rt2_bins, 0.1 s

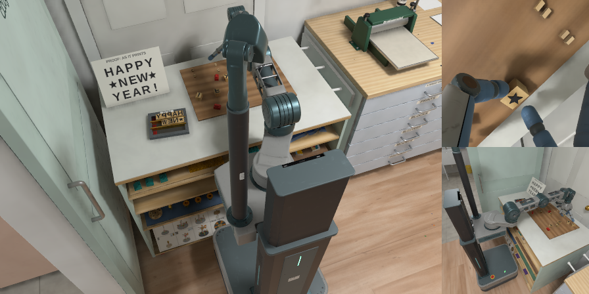R 801 -109 42, 18 -1 -98, 98 -7 19, 30, tips 0 -24 157, 124 0 138, 0 24 157, -124 0 138. Base. Camera -624 350 1206, 60 -15 -78, -30 -95 -5

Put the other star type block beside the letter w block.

0 128 128 126 128 128 128 208 128 128 128 128 128 128 128 128 128 128 128 128 128 128 128
